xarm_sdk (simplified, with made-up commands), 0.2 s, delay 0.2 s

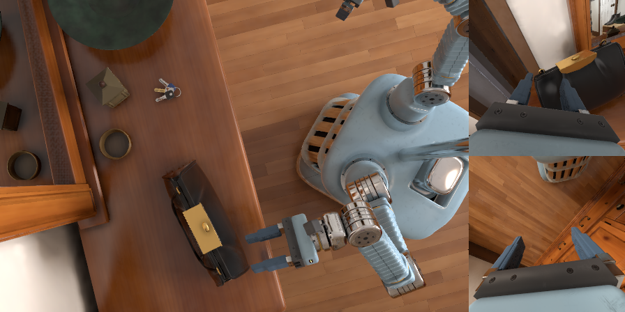R 424 -203 914, 0 0 -100, 0 100 0, 94. L 337 490 1168, 67 72 -14, 57 -63 -52, 55. Camera 453 378 2125, 2 -4 -100, -86 -50 0
right.set_servo_cartesian([424.2, -202.6, 913.7, -180.0, -0.1, -180.0])
right.set_gripper_position(850)
left.set_servo_cartesian([336.9, 490.5, 1167.8, -105.4, -57.1, -29.9])
left.set_gripper_position(497)

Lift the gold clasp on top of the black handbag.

right.set_servo_cartesian([424.3, -202.6, 913.6, -180.0, -0.1, -180.0])
left.set_servo_cartesian([357.1, 505.8, 1160.3, -114.9, -49.2, -24.1])
